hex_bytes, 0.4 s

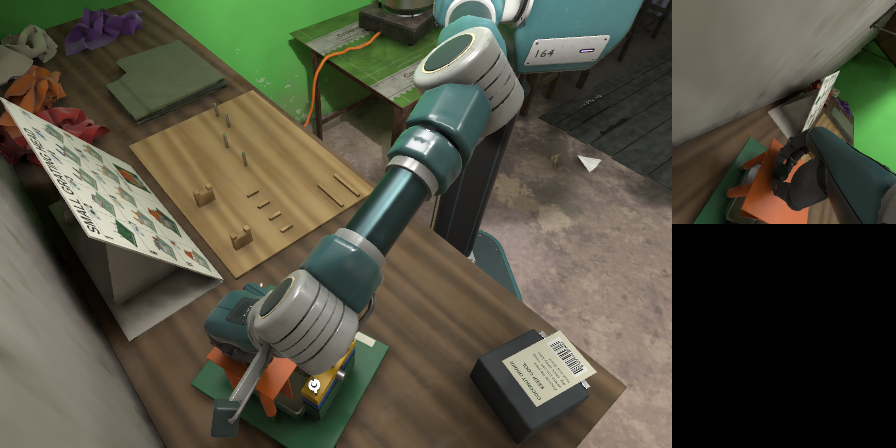R -121 571 259, 4 100 8, -84 -1 54, 15, tips 15 30 124, 24 61 125, 5 59 125, -10 43 56, -22 42 51. Base. Camera 1556, -1 77 64, 100 2 0

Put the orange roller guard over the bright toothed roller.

8107F786A800800800FF3800800800800800800800800800800800800800800800800800800
